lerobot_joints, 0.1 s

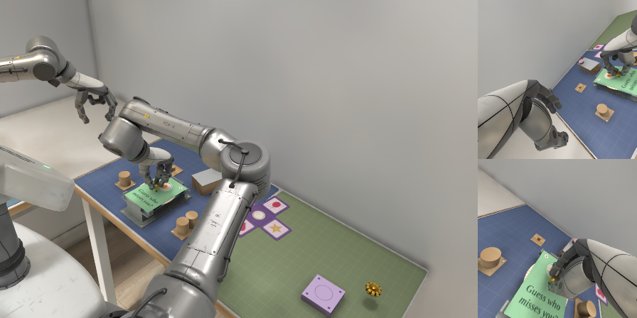R joints 103 16 -74 86 -114 95 -81, 548 162 904, 0 0 -100, 99 -16 0, 8, tips 16 36 135, 26 60 135, 6 61 135, -12 47 60. L joints 102 101 -87 117 107 -56 8, 575 409 1018, 0 0 -100, -88 48 0, 47, tips 13 -19 134, 26 -82 135, 7 -82 135, -11 -44 71. Torso joints 549. Base. Camera -104 -460 1614, 72 40 -57, 52 -85 7
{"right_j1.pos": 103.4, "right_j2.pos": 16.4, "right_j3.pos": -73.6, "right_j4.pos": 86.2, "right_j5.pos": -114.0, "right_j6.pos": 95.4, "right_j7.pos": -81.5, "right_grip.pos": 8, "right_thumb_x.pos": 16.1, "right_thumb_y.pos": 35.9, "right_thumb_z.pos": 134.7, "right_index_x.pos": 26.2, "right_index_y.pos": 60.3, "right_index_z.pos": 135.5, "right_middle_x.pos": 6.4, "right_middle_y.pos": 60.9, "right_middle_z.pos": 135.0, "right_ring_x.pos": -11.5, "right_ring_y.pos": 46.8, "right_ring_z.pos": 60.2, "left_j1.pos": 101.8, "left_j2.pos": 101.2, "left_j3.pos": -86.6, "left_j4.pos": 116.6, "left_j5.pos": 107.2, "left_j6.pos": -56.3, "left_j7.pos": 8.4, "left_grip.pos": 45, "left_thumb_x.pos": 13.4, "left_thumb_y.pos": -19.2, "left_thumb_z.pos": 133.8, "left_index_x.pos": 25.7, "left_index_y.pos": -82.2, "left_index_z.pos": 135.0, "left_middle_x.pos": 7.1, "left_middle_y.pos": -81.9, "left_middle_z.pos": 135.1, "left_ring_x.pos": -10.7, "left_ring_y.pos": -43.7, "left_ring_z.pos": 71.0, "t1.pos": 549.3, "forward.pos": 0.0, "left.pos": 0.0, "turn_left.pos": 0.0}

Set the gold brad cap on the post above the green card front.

{"right_j1.pos": 103.1, "right_j2.pos": 16.2, "right_j3.pos": -73.9, "right_j4.pos": 86.4, "right_j5.pos": -114.3, "right_j6.pos": 95.3, "right_j7.pos": -81.0, "right_grip.pos": 0, "right_thumb_x.pos": 16.2, "right_thumb_y.pos": 48.4, "right_thumb_z.pos": 130.5, "right_index_x.pos": 24.5, "right_index_y.pos": 55.1, "right_index_z.pos": 133.7, "right_middle_x.pos": 6.2, "right_middle_y.pos": 54.3, "right_middle_z.pos": 131.8, "right_ring_x.pos": -11.0, "right_ring_y.pos": 46.2, "right_ring_z.pos": 60.3, "left_j1.pos": 101.8, "left_j2.pos": 101.2, "left_j3.pos": -86.6, "left_j4.pos": 116.6, "left_j5.pos": 107.2, "left_j6.pos": -56.3, "left_j7.pos": 8.4, "left_grip.pos": 45, "left_thumb_x.pos": 13.0, "left_thumb_y.pos": -19.4, "left_thumb_z.pos": 133.7, "left_index_x.pos": 25.7, "left_index_y.pos": -82.1, "left_index_z.pos": 135.0, "left_middle_x.pos": 7.1, "left_middle_y.pos": -81.8, "left_middle_z.pos": 135.0, "left_ring_x.pos": -10.7, "left_ring_y.pos": -43.5, "left_ring_z.pos": 70.6, "t1.pos": 549.3, "forward.pos": -0.1, "left.pos": 0.0, "turn_left.pos": 0.0}
